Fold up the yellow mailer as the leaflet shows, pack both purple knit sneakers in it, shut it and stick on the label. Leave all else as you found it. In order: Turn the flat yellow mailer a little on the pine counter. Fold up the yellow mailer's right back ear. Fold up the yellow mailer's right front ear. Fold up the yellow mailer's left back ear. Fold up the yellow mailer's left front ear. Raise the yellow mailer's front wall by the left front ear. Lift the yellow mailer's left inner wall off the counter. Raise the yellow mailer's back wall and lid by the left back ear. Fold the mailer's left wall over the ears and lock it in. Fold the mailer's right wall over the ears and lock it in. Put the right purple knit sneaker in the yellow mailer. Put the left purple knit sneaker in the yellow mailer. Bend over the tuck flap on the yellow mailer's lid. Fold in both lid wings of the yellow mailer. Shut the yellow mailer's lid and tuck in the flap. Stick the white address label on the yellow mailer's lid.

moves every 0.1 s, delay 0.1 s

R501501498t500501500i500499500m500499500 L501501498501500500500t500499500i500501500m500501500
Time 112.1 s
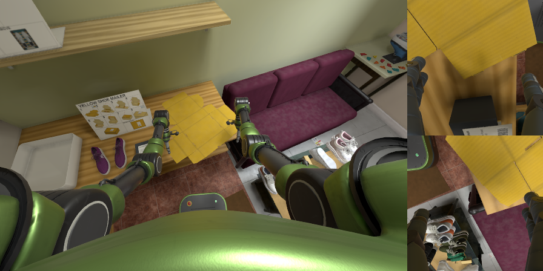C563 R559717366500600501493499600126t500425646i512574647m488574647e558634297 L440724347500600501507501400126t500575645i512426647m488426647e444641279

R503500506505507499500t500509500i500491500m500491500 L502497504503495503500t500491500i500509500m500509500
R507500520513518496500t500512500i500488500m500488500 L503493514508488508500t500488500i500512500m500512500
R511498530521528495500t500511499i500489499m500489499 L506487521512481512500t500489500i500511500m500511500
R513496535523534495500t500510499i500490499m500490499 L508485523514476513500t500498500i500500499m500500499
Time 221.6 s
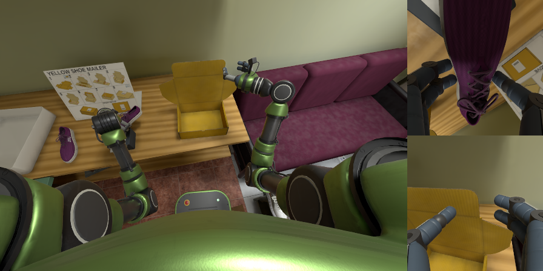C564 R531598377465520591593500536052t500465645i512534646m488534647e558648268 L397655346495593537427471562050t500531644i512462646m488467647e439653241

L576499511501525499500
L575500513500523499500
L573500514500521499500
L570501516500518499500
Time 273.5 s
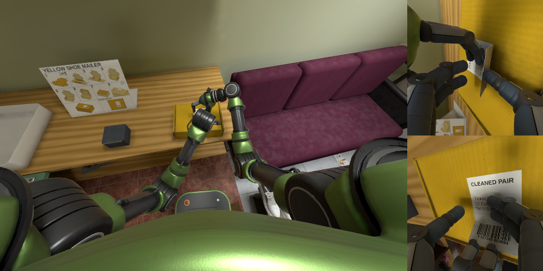C564 R491662366453588504588547501031t500477645i512524647m488525647e547645277 L497658355493557582505582443022t500520646i512482647m488482646e457650251

R500508498 L500500499
L500497497
L500493495
L500489493501501499500
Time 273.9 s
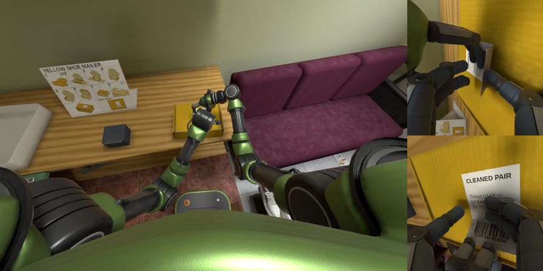C564 R492663366453588505588547502027t500477645i512520645m488520645e547645277 L496659355493557582505582443023t500522646i512482647m488482646e457650251

Ri500503502m500503502 L500485490503501499500t500497499
Ri500504502m500505502 L501482487504501498500t500494498
Rm500509503 L501480485505500498500t500492498
Ri500504502m500512505 L501479484505500498500t500491497
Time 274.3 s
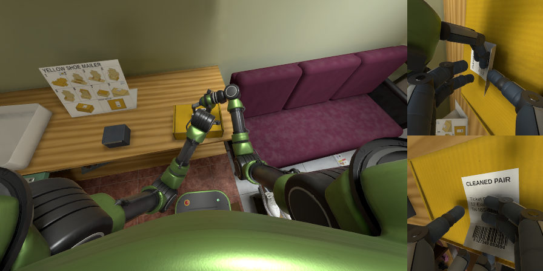C564 R492663366453588504588547501024t500477645i512521646m488514643e547645277 L496654353495555583506584446027t500526647i512482647m488482646e456651249

Ri500505502m500515505 L501483487505500498500t500490497
Rm500517505 Lt500491497
Rm500513503 Lt500491497
Ri500508502m500514503 Lt500491497
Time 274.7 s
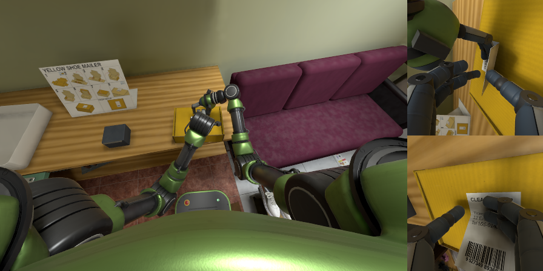C564 R492663366453588504588547501026t500477645i512519646m488519646e547645277 L497649350496551586508586450023t500522646i512482647m488482646e456651247

Ri500508502 Lt500492497
Ri500509502m500514503 Lt500493497
Ri500509502m500514503
Rm500514503
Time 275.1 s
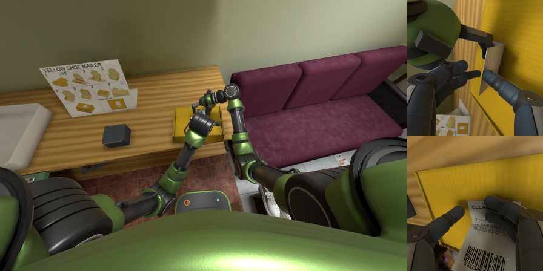C563 R492663366453588504588547501027t500477645i512521646m488521646e547645277 L497649350496551586508586450020t500519645i512482647m488482646e456651247

Ri500509502m500514503 Lt500495499
Rm500514503 Lt500496499
Ri500509502 Lt500497499
Rm500515503 Lt500498499
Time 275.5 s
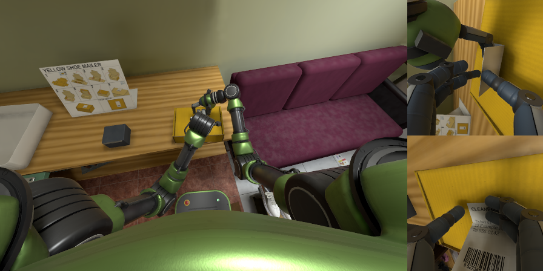C563 R492663366453588504588547501028t500477645i512522647m488521646e547645278 L497649350496551586508586450018t500517644i512482647m488482646e456651247

Lt500501501
Lt500503502
Lt500503502
Rm500515503 Lt500502501
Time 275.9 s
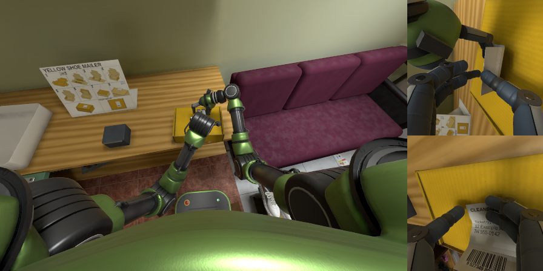C563 R492663366453588504588547502028t500477645i512522647m488522646e547645278 L497649350496551586508586450018t500517645i512482647m488482646e456651247

hold
Rm500516503 L501504499
Ri500509501 L501507498
L501511497
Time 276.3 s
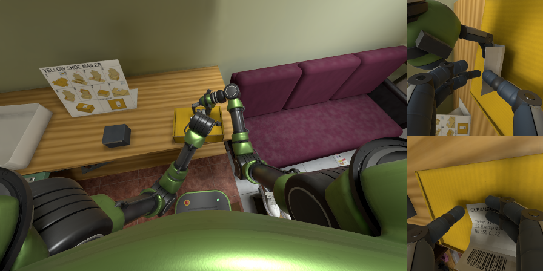C563 R492663366453588504588547502028t500477645i512522647m488522646e547645278 L497649350496551586508586450020t500518646i512482647m488482646e456651247

Ri500509502 L501513496
L501513496
L501511496
hold
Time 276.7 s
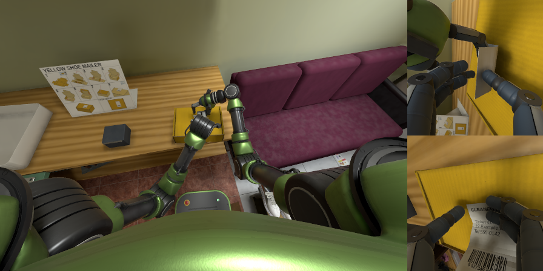C563 R491663366453588504588547502029t500477645i512523646m488522646e547645278 L497653349496551586508586450020t500518646i512482647m488482646e454652245

Rm500516503
hold
hold
hold
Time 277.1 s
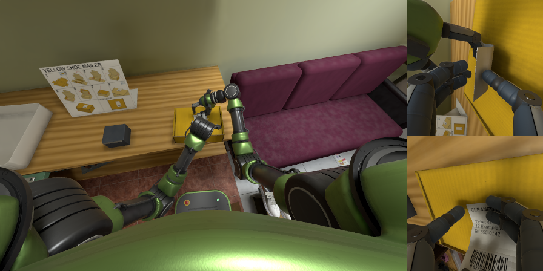C563 R491663366453588504588547502029t500477645i512523646m488522646e547645278 L497654349496551586508586450020t500518646i512482647m488482646e454652244

Rm500517503 L501501499t500499500i500502500
Rm500517504 L501503497499499501500t500494500i500506500m500504500
L501504496499497502500
Ri500507503 L501506495499496502500t500494500i500506500m500504501
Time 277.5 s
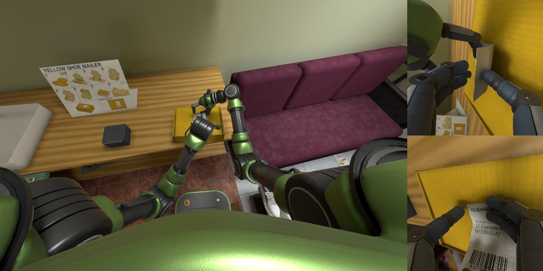C563 R491663366453588504588547501029t500477645i512523646m488522646e547645278 L497654348495551586508586449014t500515646i512485647m488483646e454652244

R500506499 L501506495499495502500t500494500i500506500m500505501
R500500501500501500500 L500506495499495502500t500494500i500506500m500505500
R501494505500502500500i500507502 L500505495499496502500t500494500i500506500m500506500
R504492515 L501505496500497502500i500505499m500506499
